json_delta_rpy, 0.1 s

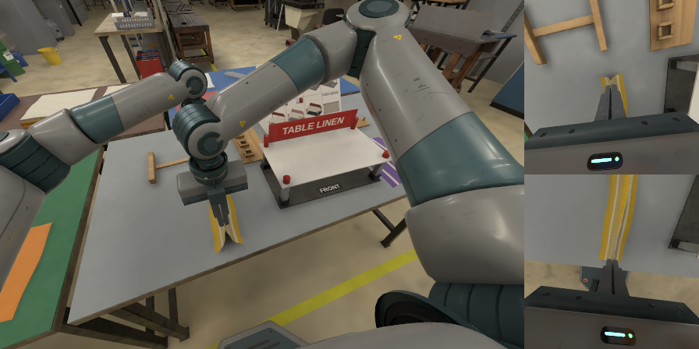R 419 -18 114, 0 0 -100, 2 -100 0, 2. L 643 -14 113, 0 0 -100, 2 -100 0, 2. Base. Camera 133 -26 554, 66 -22 -72, -31 -95 0

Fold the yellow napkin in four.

{"right": {"position": {"x": -0.4, "y": 4.7, "z": 2.6}, "grip": 0.00}, "left": {"position": {"x": -0.3, "y": 5.2, "z": 3.0}, "grip": 0.01}}
